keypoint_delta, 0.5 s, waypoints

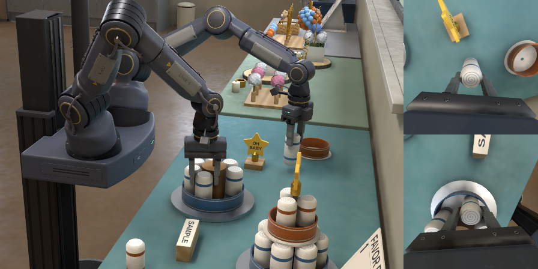R 28 684 1423, 0 100 0, -100 0 -4, 55. L 317 668 1700, 0 100 0, 67 0 74, 45. Base. Camera 781, 1 36 93, 100 -3 0

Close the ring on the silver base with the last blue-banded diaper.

R495457497501499503501500502 L467445406502500492499500508 B500500500
